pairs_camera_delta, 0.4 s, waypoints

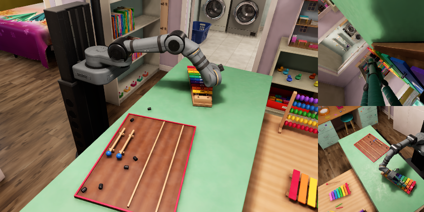R 292 -229 1348, 14 -33 93, -5 94 34, 4. Base. Camera 665, 2 -81 -58

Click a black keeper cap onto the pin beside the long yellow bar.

position x=-2 y=+19 z=+11 rotation rx=-2.8 ry=+0.0 rz=-0.1 grip=-4 | base forward=+0 left=+0 turn_left=+0.0
